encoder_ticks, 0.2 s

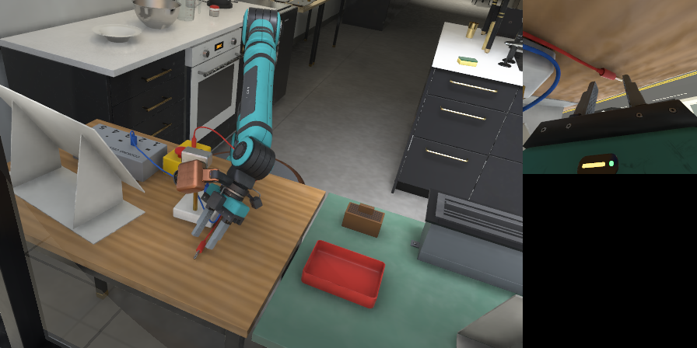R joints -5 17 97 -39 45 70, 896 -28 34, 45 -41 -79, 67 74 0, 45. Base. Camera 1673 103 713, -85 -2 -52, -8 99 11
1992,2238,3155,1604,2563,2844,45,0,0,2048

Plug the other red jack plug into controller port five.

1989,2242,3173,1554,2540,2893,45,0,0,2048
